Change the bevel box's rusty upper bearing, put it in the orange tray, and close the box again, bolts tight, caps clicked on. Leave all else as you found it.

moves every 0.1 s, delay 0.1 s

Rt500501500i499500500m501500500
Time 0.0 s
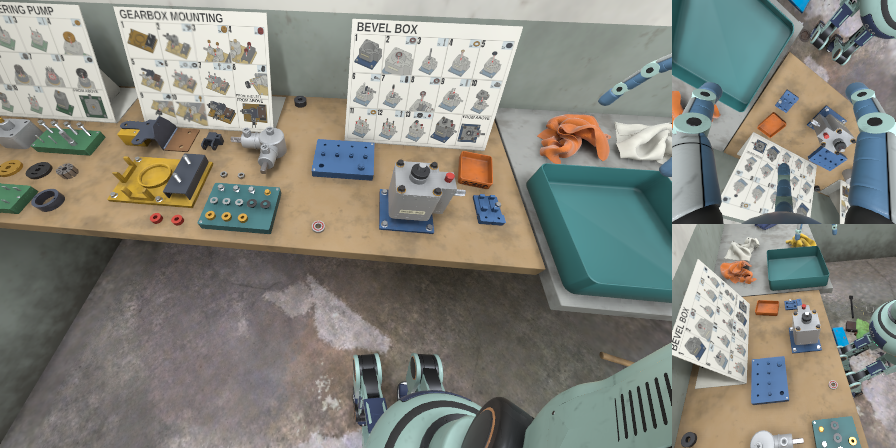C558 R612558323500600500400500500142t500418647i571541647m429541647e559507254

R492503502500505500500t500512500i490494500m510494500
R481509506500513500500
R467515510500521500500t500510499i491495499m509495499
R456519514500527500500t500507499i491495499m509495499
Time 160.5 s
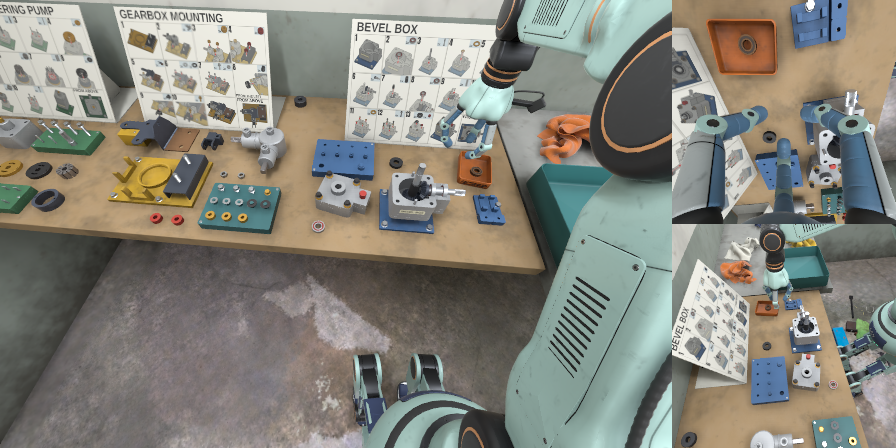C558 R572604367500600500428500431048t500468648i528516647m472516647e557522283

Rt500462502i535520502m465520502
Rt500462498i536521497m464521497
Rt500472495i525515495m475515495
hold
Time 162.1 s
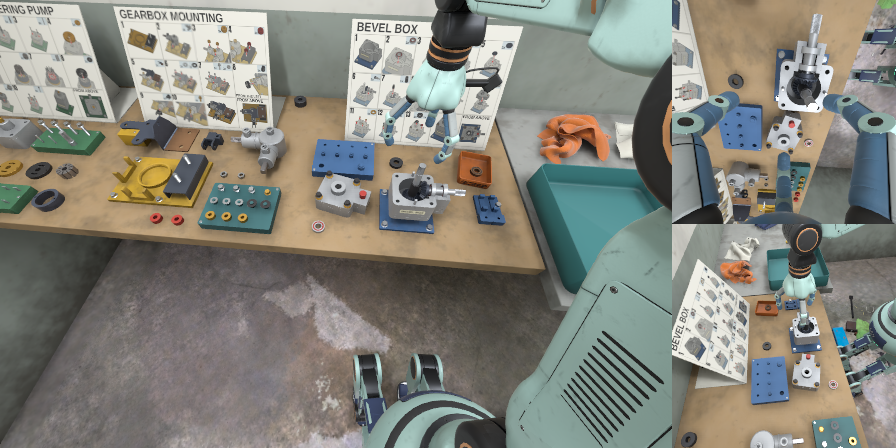C558 R535590352500600500454500411096t500439647i546526647m453527647e547512267

R443504477500487501500t500509500i490494497m510494498
R443509477500487501500t500508500i490494493m510494494
R444515478499488501500t500508500i489494488m510494490
R444519478499488501500t500509499i489494489m511494488
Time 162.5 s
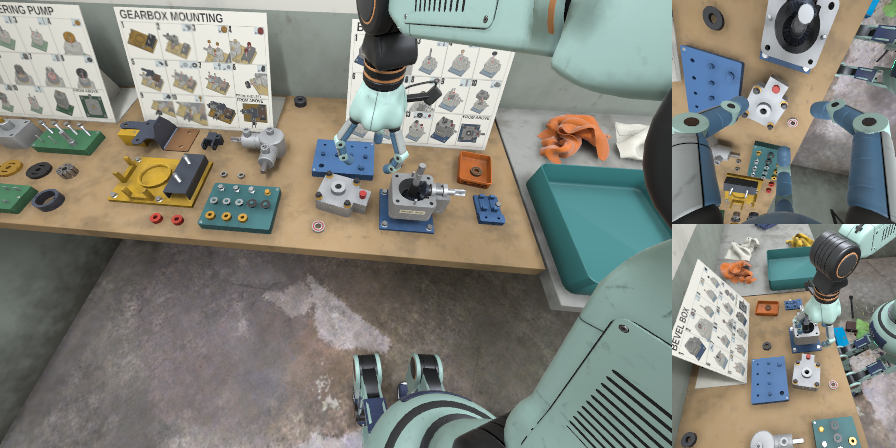C558 R510593342500600500472500404068t500450647i532518639m466519641e542510263

R447522479500487501500t500512494i496498494m508495492
R455528482500488501500t500512490i497498497m504498496
R464533486500489501500t500512488i498499499m502499499
R479533492499493501500t500509494i500500499m502499499
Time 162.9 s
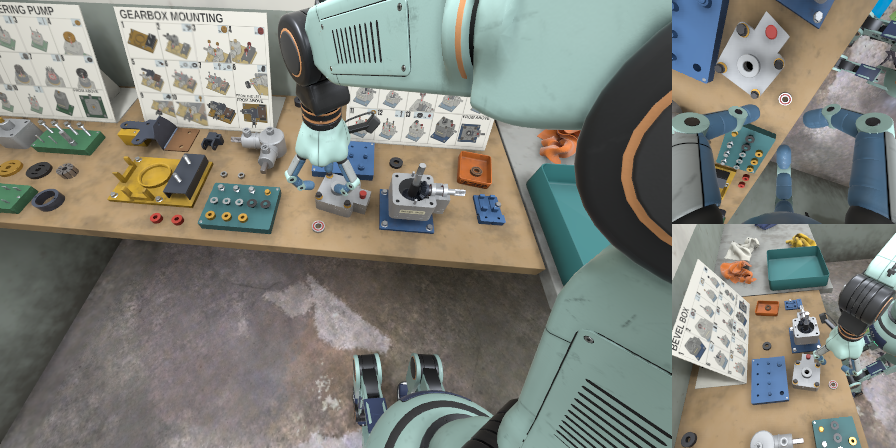C558 R490605334500600500490500401047t500466637i526515633m474515633e536512266

R491528497t500502502i496498498m505497498
R498516500t500498502i499500500m501500500
R500506500501500500500t500501497
Rt500503495m498501501
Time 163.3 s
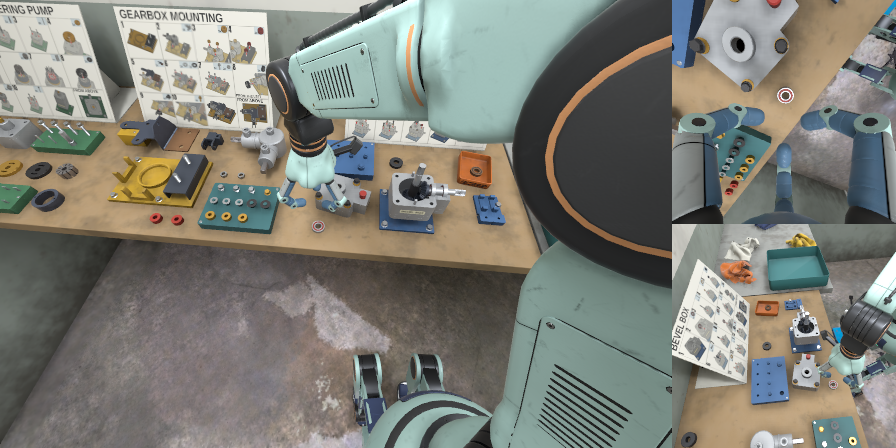C558 R487613333500600500492500400043t500468636i525514632m476514632e534514268

Rt500501498i497498499m502499499
R500500500500502500500t500499500i500499500m499500500
R500504500499514500500t500501499i501500500
R501508500499528500500t500502499
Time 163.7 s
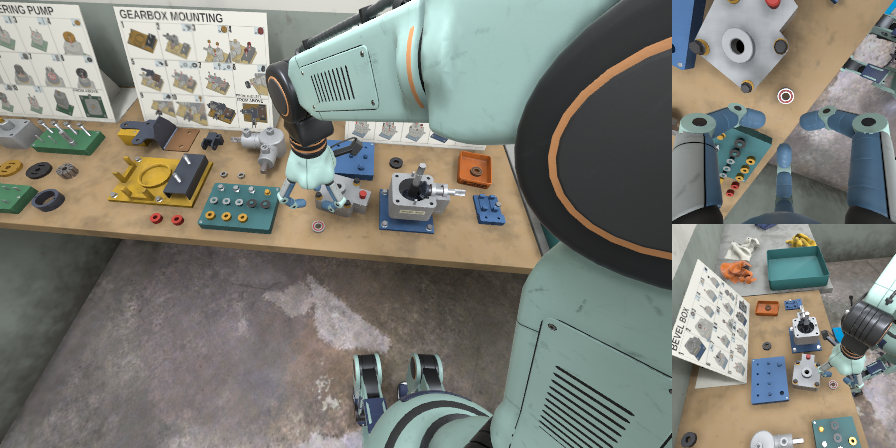C558 R487613333500600500484500401042t500469633i524514632m476514632e533514268

R501512500500542500500
R501515499500551500500
R500518499500554500500
R500521499500554500500
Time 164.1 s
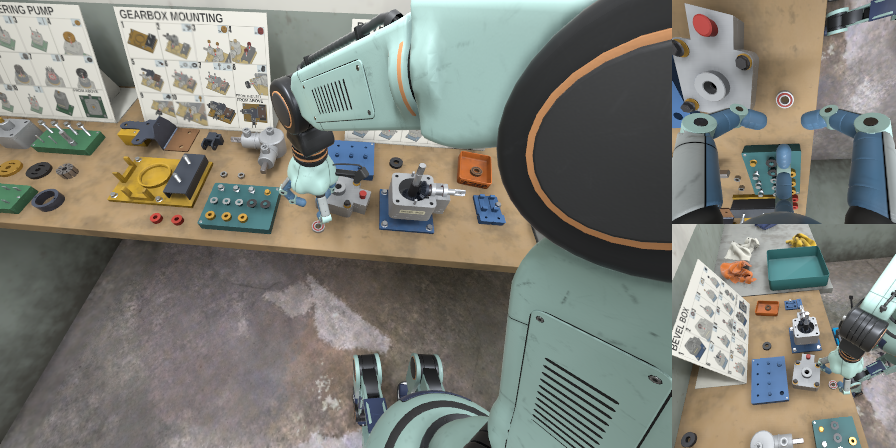C558 R488620333500600500424500436042t500471632i525514632m475514633e532515270

R500523500500549500500
R500525500500541500500
R500530500500525500500
R500534500500510501500
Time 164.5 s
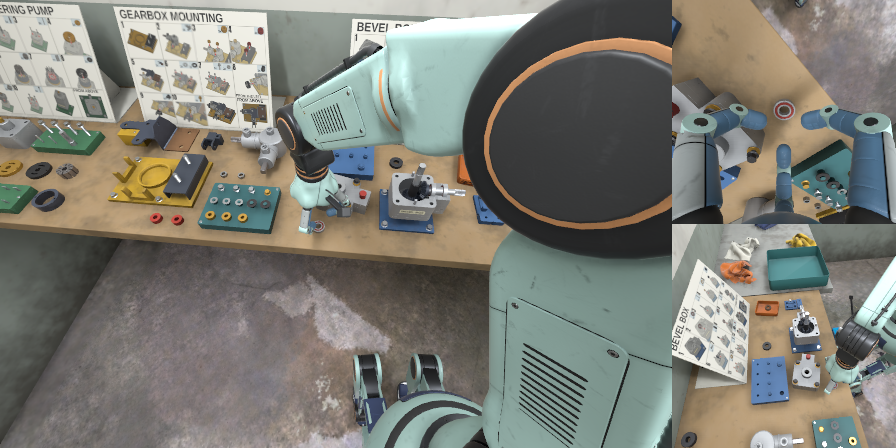C558 R488631333500600499401500489042t500471632i525514632m475514633e529519275

R500529500
R500519499
R500508499
R500502500
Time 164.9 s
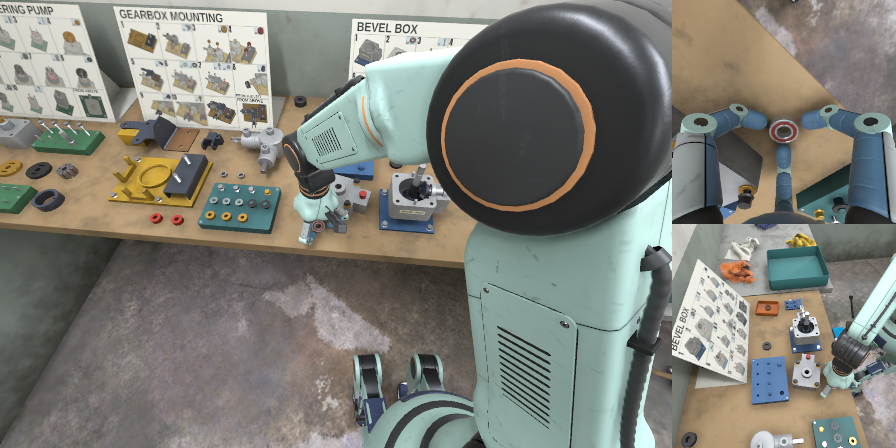C558 R488640332499600500400499491041t500471632i525514632m475514632e528521278

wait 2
Rt500505501i496498501m504498501
hold
Ri496498500m504498500
Rt500503500i496498500m504498500
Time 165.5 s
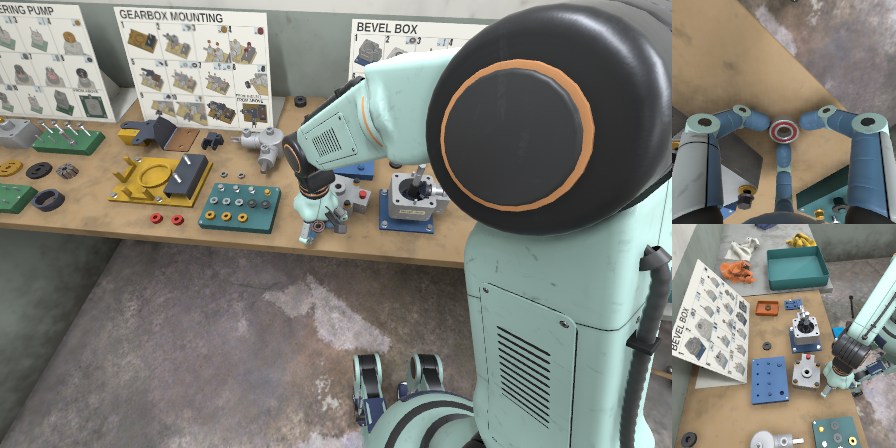C558 R488640332499600500400499491034t500476633i522513633m478513633e527521278

Ri496498500m504498500
Rt500502500i496498500m504498500
Rt500498500i499500500m501500500
Rt500501499i497498498m503499498
Rt500503498i495497497m505497497
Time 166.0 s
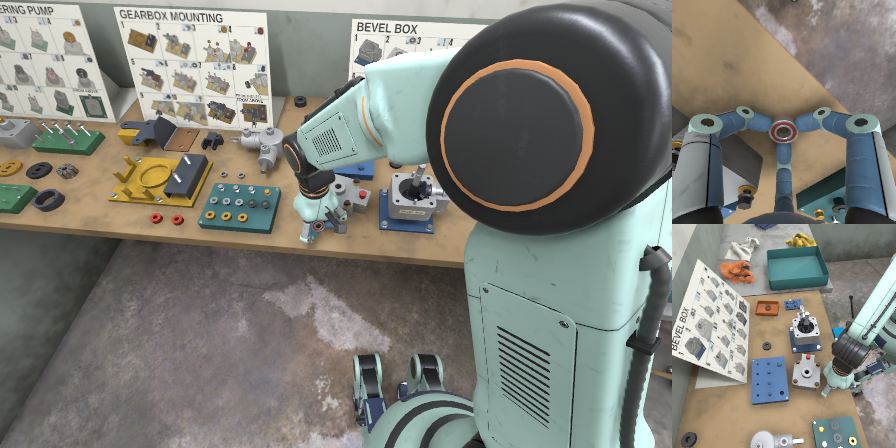C558 R488640332499600500400499491029t500476632i520511632m481511632e528521278

hold
Ri495497498
Rt500503499
R500499500
R500496500
R500492500
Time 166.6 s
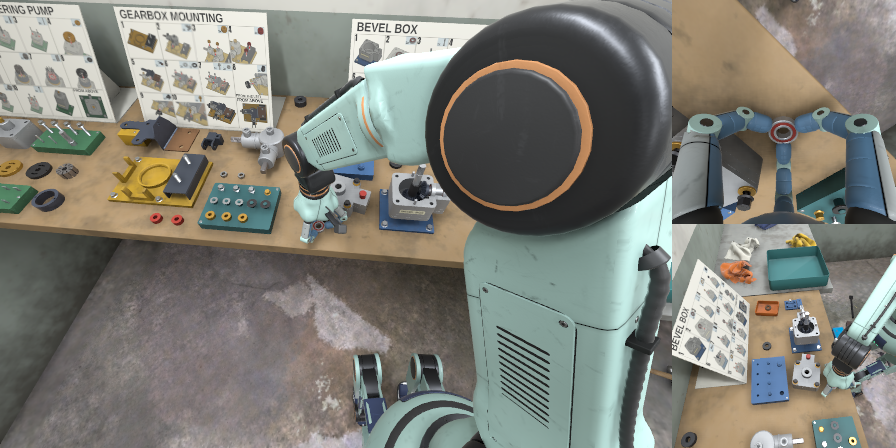C558 R488640332499600500400499491027t500477632i519511632m482510632e528521278

R500488500
R500484500
R500479500
R500475500
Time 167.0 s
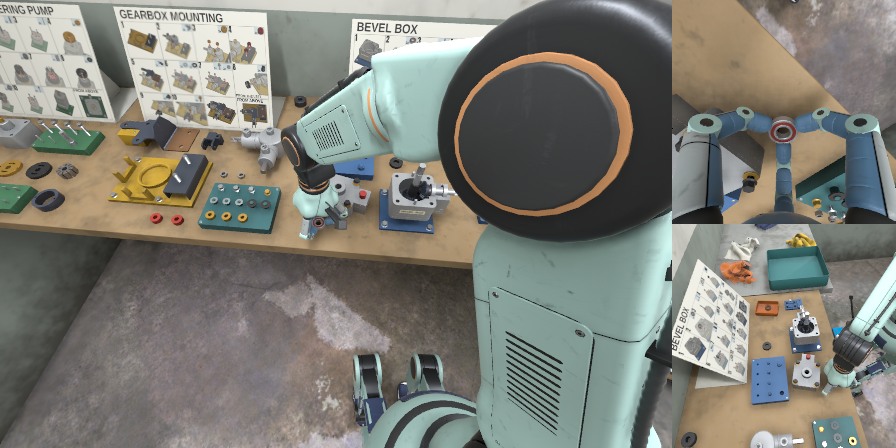C558 R488634332499600500400499491027t500477632i519511632m482510632e530519275

R500474500
R500479500
hold
R500498500
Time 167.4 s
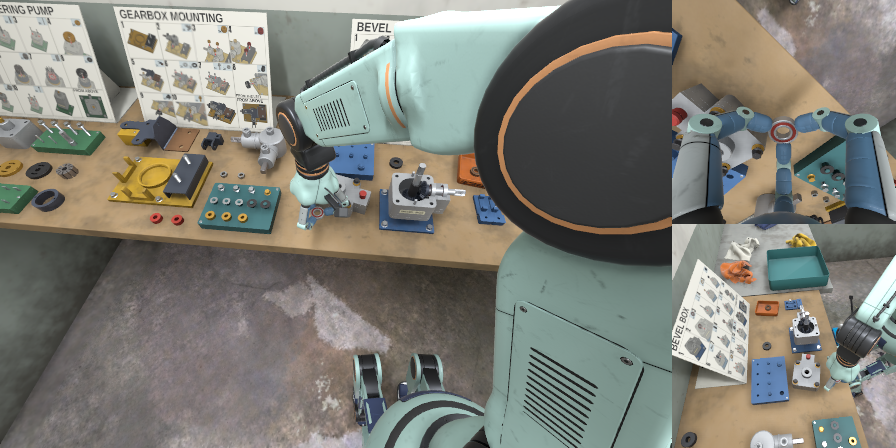C558 R488624332499600500400499491027t500477632i519511632m482510632e532516272

hold
hold
R502484500500499499500t500505497i492495495m507496496
R507468501500496499500t500507497i490494494m509494495
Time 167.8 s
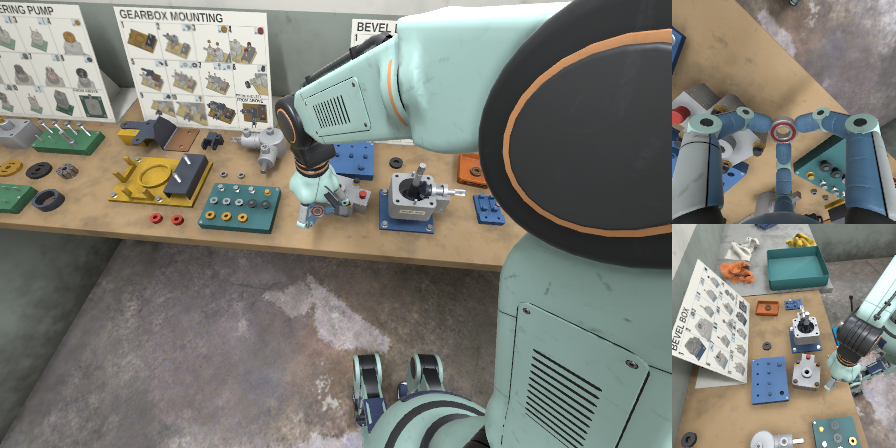C558 R488622332500600500401500490027t500477632i519510632m482510632e532516270

R521460504500488500500
R536460508500481500500t500507497m509495495
R549464511500477500500
R556469513500476500500i491494494
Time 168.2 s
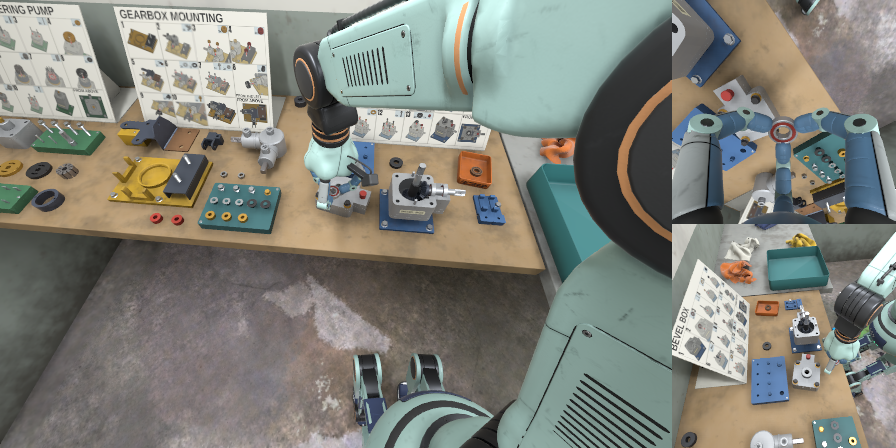C558 R502605335499600500406499466026t500478632i518510632m482509631e540511263

R559471513500476499500
R560473513500476499500
R559477513500476499500
R557481513500476499500
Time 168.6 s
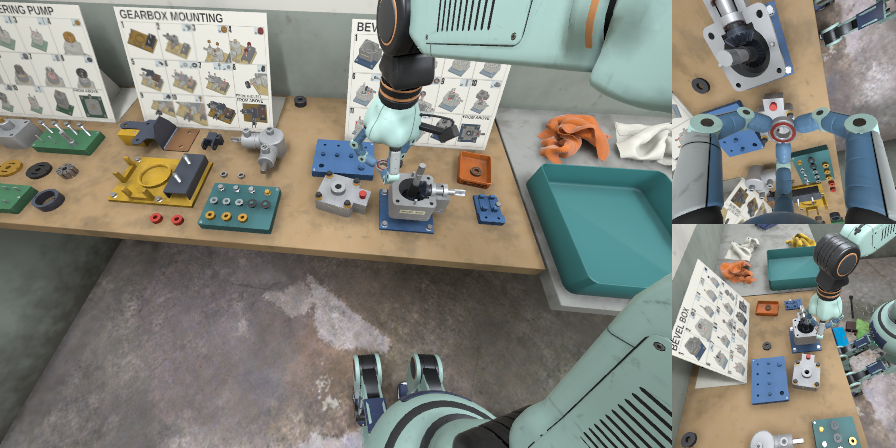C558 R524594340499600500421499438026t500477632i518510632m482509631e546508259

R548489511500479499500
R535496508500484499500
R519500505500491499500
hold
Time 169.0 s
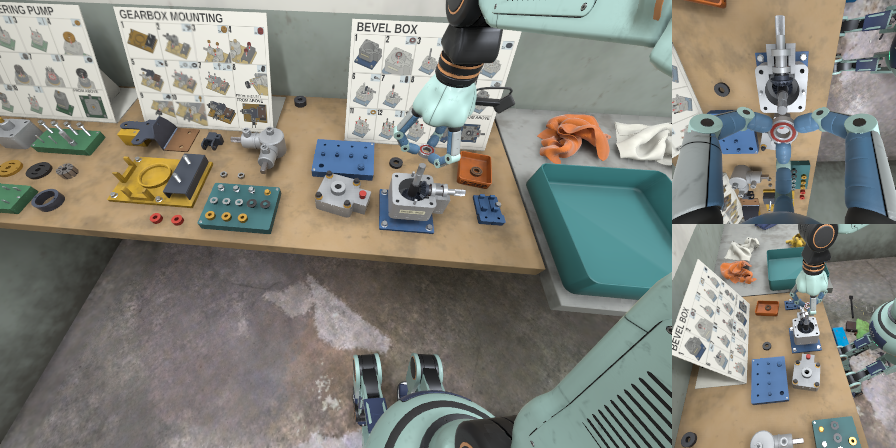C558 R543590344499600500442499419026t500477632i518510632m482509631e549508260

hold
hold
R499506499
R498512499500500499500
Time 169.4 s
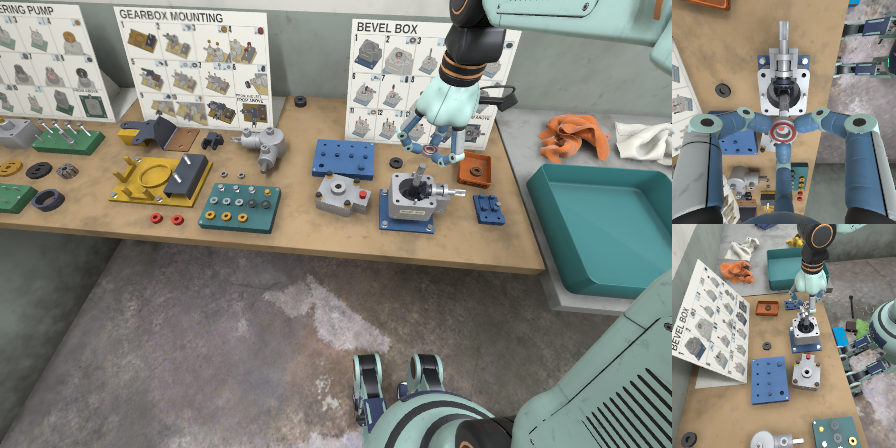C558 R543591344500600500442499419026t500477632i518510632m482509631e549508260

R498515500
R499514500
R500510500
R501507500
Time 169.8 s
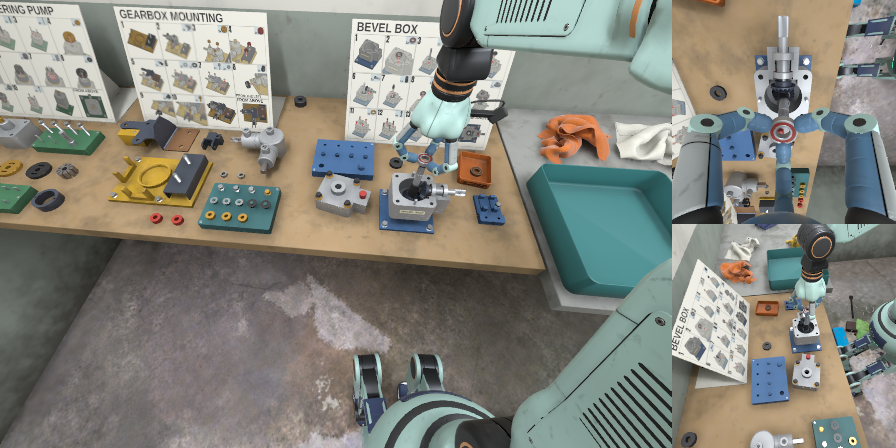C558 R543597344500600499442500418026t500477632i518510632m482509631e549509261

R500505500
R500505500
R500505500
R500504500
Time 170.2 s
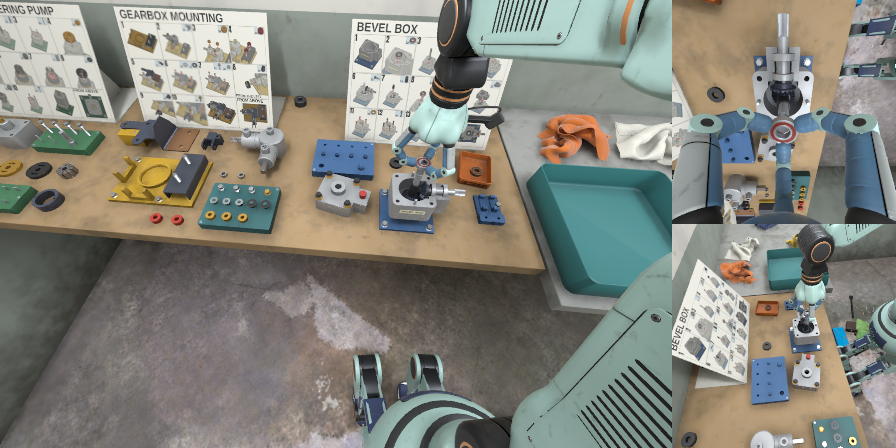C558 R543599344500600500442500418026t500477632i518510632m482509631e549509262

R500502500
hold
hold
R500505500t500508496i491493495
R500510500
